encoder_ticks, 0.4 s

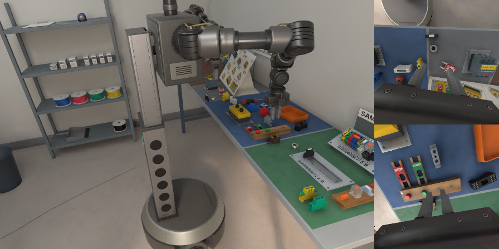R joints 93 27 -124 104 -58 -5 -105, 485 -221 95, 0 0 -100, 100 0 0, 19. L joints 100 52 -122 130 -67 -11 -27, 380 334 156, 0 0 -100, 20 98 0, 50. Torso joints 823. Base. Camera -192 -1201 698, 19 86 -48, 96 -26 -8
3102,2351,641,3226,1391,1991,850,19,3182,2639,660,3530,1285,1926,1739,50,823,0,0,2048

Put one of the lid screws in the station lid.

3084,2366,631,3198,1407,1988,814,19,3182,2638,660,3531,1285,1925,1741,50,823,0,0,2048
